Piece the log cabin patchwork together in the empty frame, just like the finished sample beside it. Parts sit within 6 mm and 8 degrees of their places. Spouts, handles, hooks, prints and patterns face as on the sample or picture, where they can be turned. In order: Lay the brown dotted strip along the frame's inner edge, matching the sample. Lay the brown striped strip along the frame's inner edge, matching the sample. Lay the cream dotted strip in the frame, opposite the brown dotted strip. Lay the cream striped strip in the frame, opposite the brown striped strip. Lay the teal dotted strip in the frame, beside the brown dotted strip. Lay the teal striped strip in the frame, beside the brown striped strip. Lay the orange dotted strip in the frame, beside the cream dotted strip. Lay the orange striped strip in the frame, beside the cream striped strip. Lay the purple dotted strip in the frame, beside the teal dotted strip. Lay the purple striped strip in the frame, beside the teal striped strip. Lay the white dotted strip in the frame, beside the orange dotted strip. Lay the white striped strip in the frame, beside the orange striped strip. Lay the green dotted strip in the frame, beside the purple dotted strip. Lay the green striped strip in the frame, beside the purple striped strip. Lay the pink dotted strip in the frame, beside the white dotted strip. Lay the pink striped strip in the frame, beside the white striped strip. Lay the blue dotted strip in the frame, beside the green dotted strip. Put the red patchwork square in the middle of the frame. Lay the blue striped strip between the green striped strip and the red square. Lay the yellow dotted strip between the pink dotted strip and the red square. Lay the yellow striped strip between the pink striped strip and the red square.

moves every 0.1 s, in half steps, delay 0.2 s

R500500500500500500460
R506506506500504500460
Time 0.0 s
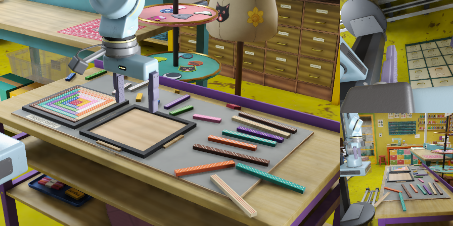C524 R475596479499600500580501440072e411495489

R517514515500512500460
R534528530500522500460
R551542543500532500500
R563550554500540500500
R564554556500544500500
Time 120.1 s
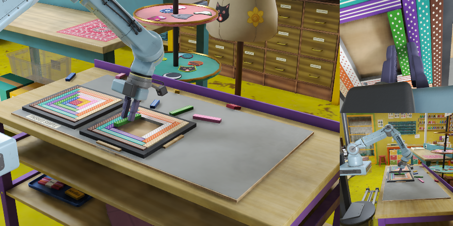C524 R469649572472593476421492561015e422548583

R502504502506502494500
R500506500511500491500
R500504500509500493500
R498502500504500496500
hold
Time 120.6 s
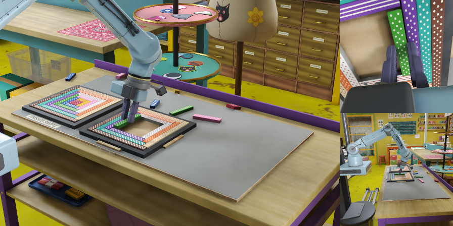C524 R469650572476595481421492561015e421546582

R498500500
R498500500
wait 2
R502500500500500500510
R502500498
hold
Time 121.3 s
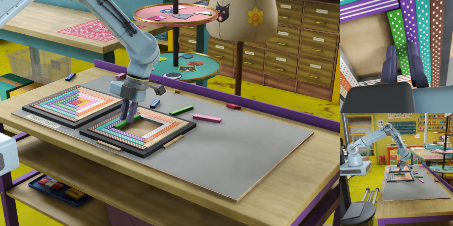C524 R468651572477596482421492561015e421546582

hold
hold
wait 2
R500484500
R502472502
R512476507502502498500
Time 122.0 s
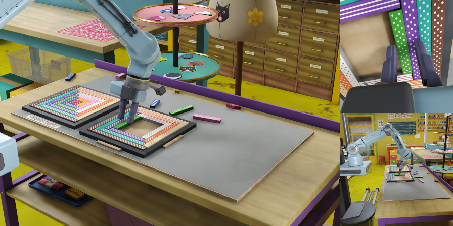C524 R469649572477596482421492561025e421545582

R527486516502504494500
R548490529505508490500
R565490540507510486500
R577494545509512487500
R581498547509514485500
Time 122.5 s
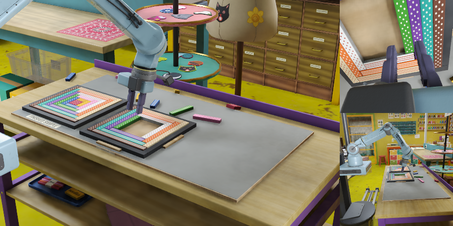C524 R479645578483598487424495565025e422546581

R581502549509514485500
R577502547509512485500
R573502545509510487500
R564502538509510489500
R548504529507508490500
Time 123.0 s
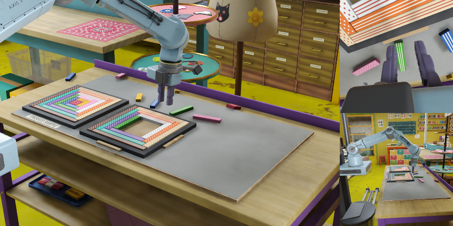C524 R500645591495600496433499574025e431557580

R531502518504504494500
R513502509
hold
hold
R502510500
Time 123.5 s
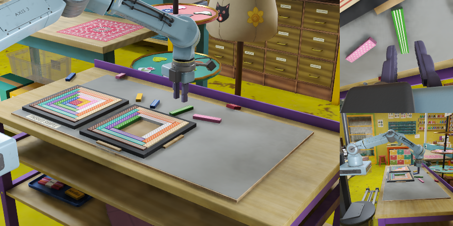C524 R507645595499600499435500576025e435562579

R502520500500502498500
R502530500
R500534500
R500528500
R500516500
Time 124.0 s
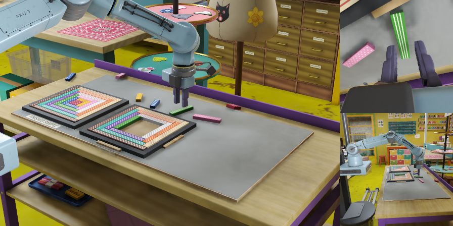C524 R508651595500600499436500577025e436566579

R500508500
hold
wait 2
R500498500500500500475
hold
R500500500
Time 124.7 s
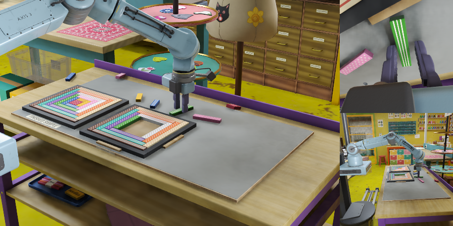C524 R508654595500600500436500577025e436567579

hold
hold
hold
R500492500
R500476500
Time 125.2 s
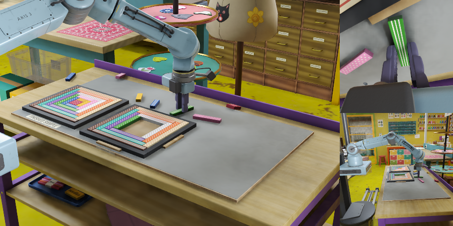C524 R507653596500600500436500577015e436567579

R496466496502494500500
R489468487502482502500
R476468474500464502500
R461468459502442502500
R449474449504426502500
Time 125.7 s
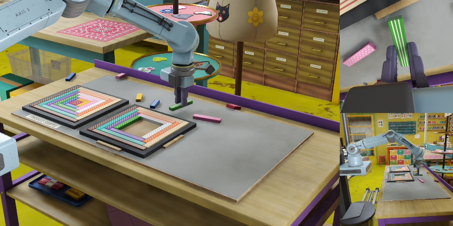C524 R506647593499600500429499570015e434558578

R444488440504420502500e495416454
R442498440504416502500
R442500440504414502500
R440500440504414502500
R440502440506416502500
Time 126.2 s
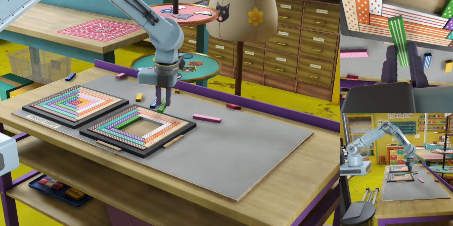C524 R491642579497600503400496505015e432536566

R444508442506418500500
R448516442506420500500
R453518453506432500500
R468514468504452500500
R481510483502472500500
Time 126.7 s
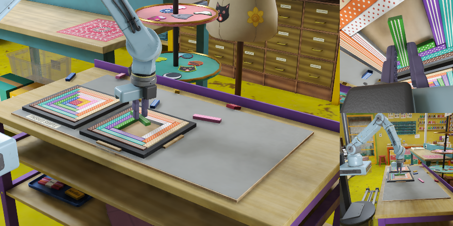C524 R476645563493600505426498433015e436525548

R492504493
hold
R500500500
hold
R500506500
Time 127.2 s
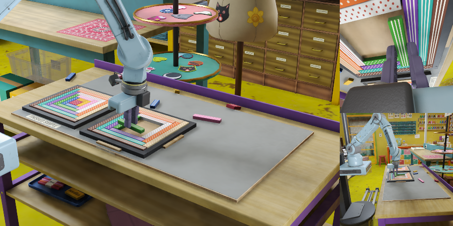C524 R472646559492600506439500421015e437525545

R500516500502500502500
R500518500
R500512500
R500506500
R502502496498498498500
R502502496496498496500
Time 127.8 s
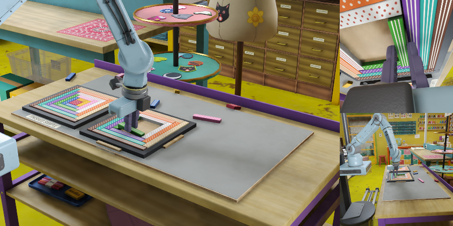C524 R472650559491599507439500421015e439527545

R500504500493500489500
R500506500491500487500
R498504502493500491500
R498502500496500496500
R496502500498500498500
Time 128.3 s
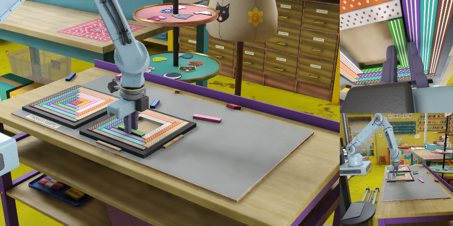C524 R472651559498600501440500420015e436527550

R498500498
hold
hold
hold
R500500502500500500510
hold
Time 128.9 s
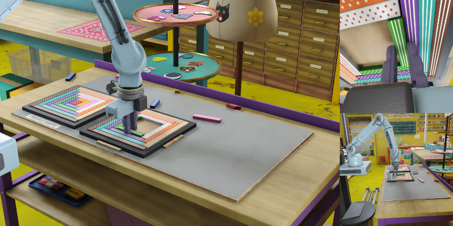C524 R472651559499600500440500420015e436527551

R502500502
hold
hold
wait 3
R498484500
R502472500
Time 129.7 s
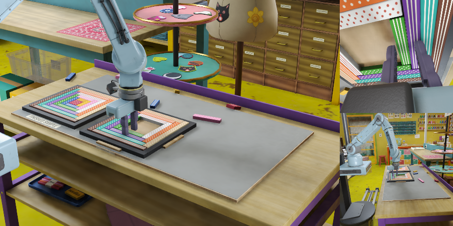C524 R472651559499600500440500420025e436527551

R514474507500498500500
R529486516500496500500
R552490528500494500500
R574490535500490500500
R587494542500488500500
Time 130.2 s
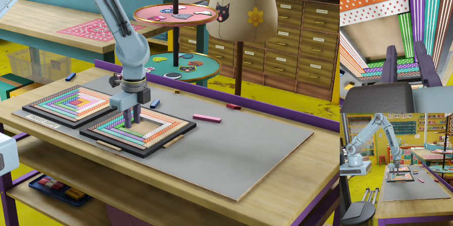C524 R477646562499600500441500419025e434526552

R589498544500488500500
R589500544500490500500
R591500544500488500500
R589502542500488498500
R585504542500490498500
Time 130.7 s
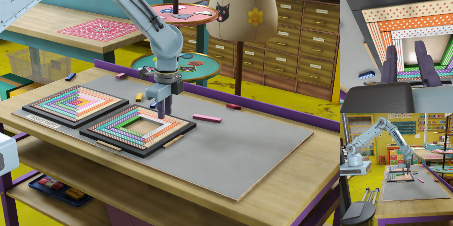C524 R501645574499600500450499413025e444541556

R580508539500490500500
R570510535502490500500
R552510526502494498500
R533508516500496498500
R515504509
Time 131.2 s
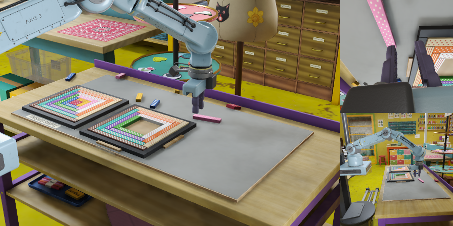C524 R522647584498600500459499409025e454564557

hold
R502498500
hold
hold
R500506500
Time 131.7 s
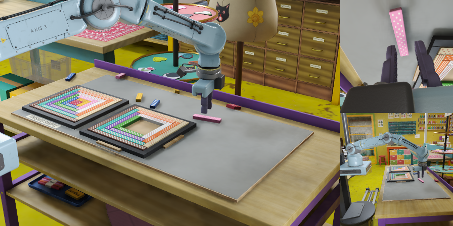C524 R525647585499600500460499408025e455567557

R502514502
R502524502
R500528500
R500522500
R502512500
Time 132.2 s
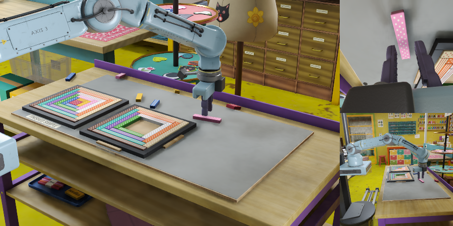C524 R525651586499600500460499408025e455571557

R500506500
hold
R500500500
hold
R500500500500500500475
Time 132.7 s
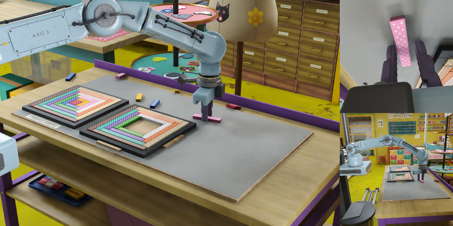C524 R525654586499600500460499408025e456572557

R500500500
hold
hold
hold
hold
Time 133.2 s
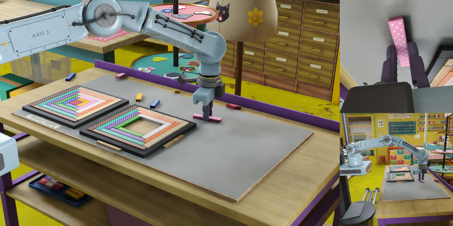C524 R525654586499600500460499408015e456572557

R500498500
R500486500
R498470500
R490466495502492500500
R481470489502480500500
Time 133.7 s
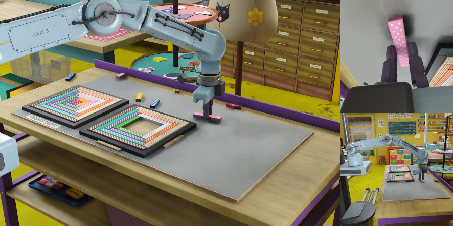C524 R525650586499600500460499408015e455569557

R463472478502466498500
R446470472502452496500
R434476468502440496500
R426490463502432496500
R421498457502428494500
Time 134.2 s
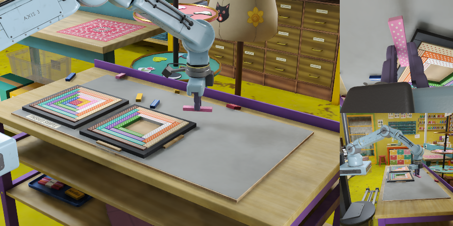C524 R514643580501600503496503400015e449547552

R417502454501424492500e482426443
R415506456501422492500e486438441
R419512459501426492500
R430516465500438494500
R450516475500456496500
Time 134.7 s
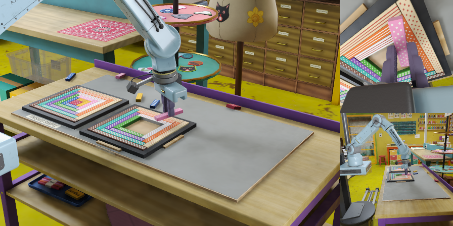C524 R491644568505600507563502422015e445529538

R469512484500472498500
R486504493500488498500
hold
R500500500
hold
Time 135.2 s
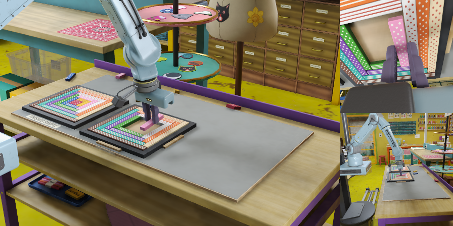C524 R483646564506599509579500439015e444526534

hold
R500512500500498500500
R500522500
R500520500
R500510498
R498504498498500502500
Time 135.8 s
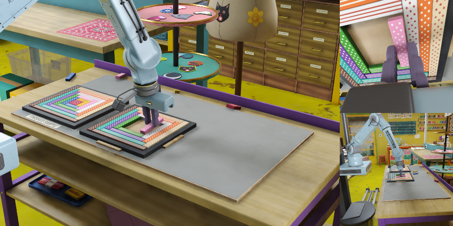C524 R483649564506599509580501440015e446528535

R498502496
R498502498492500505500
R500504500487500509500
R502506502487500509500
hold
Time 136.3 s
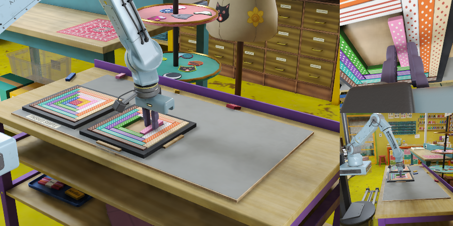C524 R483650563502600503580500440015e446530538

R502502500498500502500
R504500498
hold
hold
R500500500500500500510
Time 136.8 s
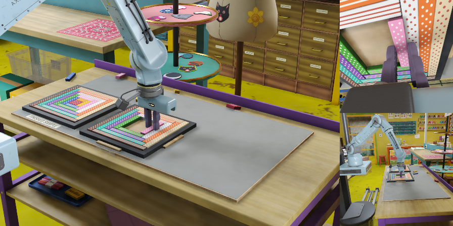C524 R484651564499600500580501440015e446531539

R498500502
hold
hold
hold
hold
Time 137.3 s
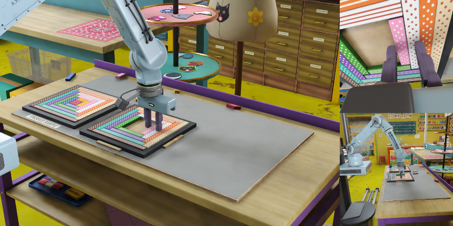C524 R484651564499600500580501440025e446531539

hold
R500486500
R500472502
R495472516500498500500
R488484537500496500500
R480490565500492500500
R472492586502490500500
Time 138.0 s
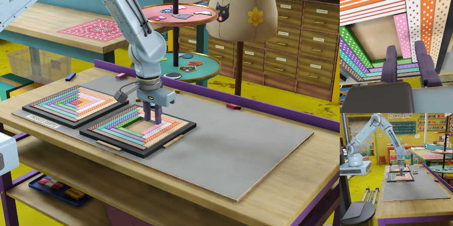C524 R482646568499600500581501441025e443528540

R469494600502490502500
R469498602502488502500
R469500604502488500500
R469500602504490500500
R469500604504488500500
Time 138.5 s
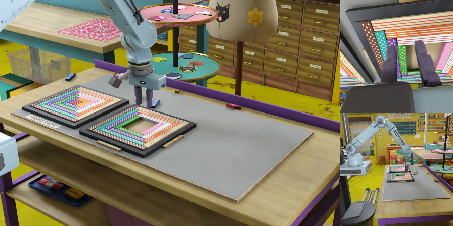C524 R474645594498600502586502450025e438532554

R469500604502488500500
R467500604502488500500
R467500602504488500500
R469500600504490500500
R469500604502490500500
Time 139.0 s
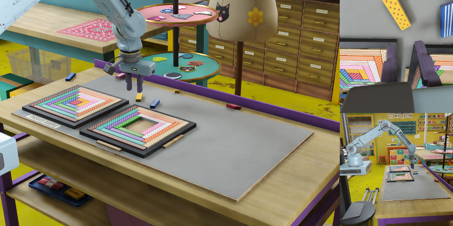C524 R465645622498600504592504460025e432540569

R469500602502488500500
R467500602504488500500
R467500602504488500500
R469500598502488500500
R472500586502492500500
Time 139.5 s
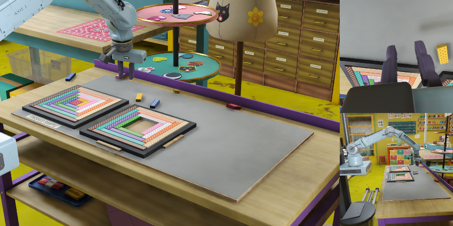C524 R456645650497600506595505470025e425554584

R477498575502492500500
R482498561504494500500
R487500547502496500500
R492498530502496500500
hold
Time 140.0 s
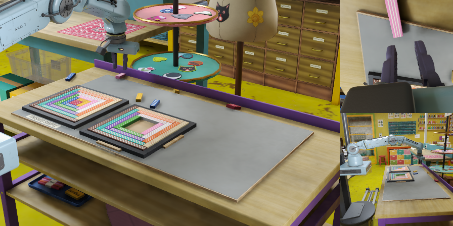C524 R450644669496600507597506477025e418574594

hold
hold
hold
R502510500500502500500
R502520502502502502500
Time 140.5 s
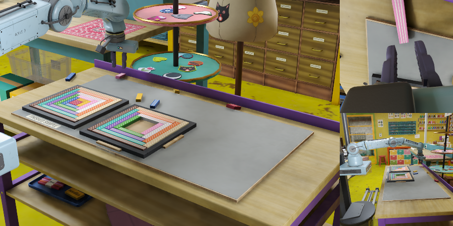C524 R450644671496600508597506478025e418577595

R500532502502502504500
R500534500502504504500
R498526500
R498516500
hold
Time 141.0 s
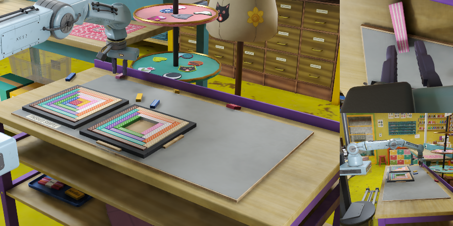C524 R450652671493599509597509475025e418583595

hold
R500500500
hold
R500500500500500500475
hold
hold
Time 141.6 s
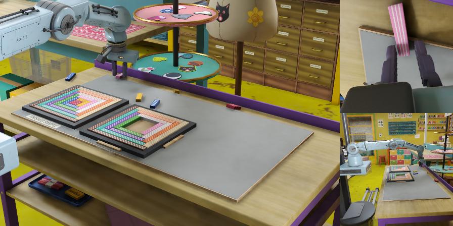C524 R450653671493599509597509475023e418583595

hold
hold
hold
R500498500
R500482500
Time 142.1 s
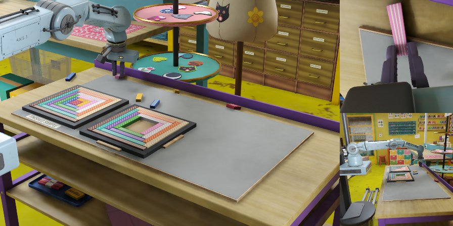C524 R450652671493599509597509475015e418583595

R500466498
R505464486498508500500
R510474473496518500500
R517476451494530500500
R521478431492542497500
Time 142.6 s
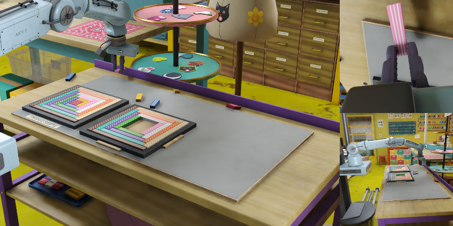C524 R451646668494599508595508469015e419573593

R528484414492552495500
R528494406490558495500
R531498400490562493500
R531500398493562491500
R531500398493562491500
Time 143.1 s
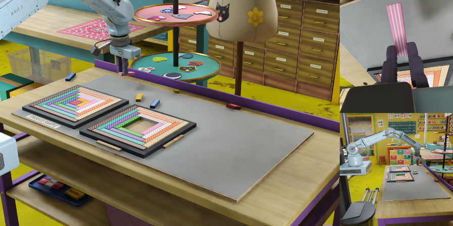C524 R458642645501600502568500427015e421549584

R531502400493562491500
R531500400495562490500
R531500400497562488500
R533500400497562488500
R531500400499560486500
